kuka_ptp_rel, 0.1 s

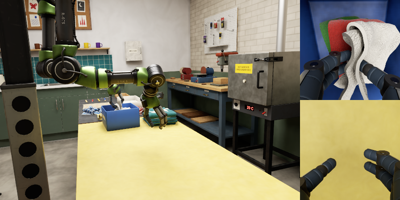R joints 19 -11 101 33 -100 53, 403 -264 942, 24 -5 -97, 28 -95 12, 45, tips 0 -31 146, 12 31 146, -12 30 147. L joints 21 -15 101 34 -52 128, 433 296 935, 10 -2 -99, 95 -30 11, 4, tips 0 15 146, 12 -5 147, -12 -7 147. Torso joints 840. Base. Camera -110 -1109 1227, 49 86 -17, 86 -50 -4

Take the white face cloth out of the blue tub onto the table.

R: GRIP(44.8)
L: PTP_REL {A1 -0.10, A2 0.01, A3 0.89, A4 -0.25, A5 -0.55, A6 0.61}
L: GRIP(0.0)
